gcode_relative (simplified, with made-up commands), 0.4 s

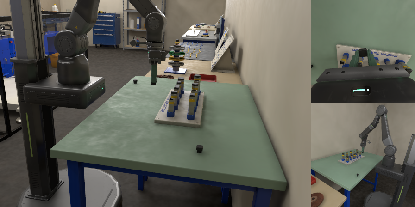R 456 -79 141, 0 0 -100, -23 97 0, 24. Base. Camera 664 -1194 431, -16 93 -33, 98 18 3

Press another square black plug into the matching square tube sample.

G91 G1 X69.9 Y62.6 Z7.0 A0.1 B0.4 C-5.6 S0.0
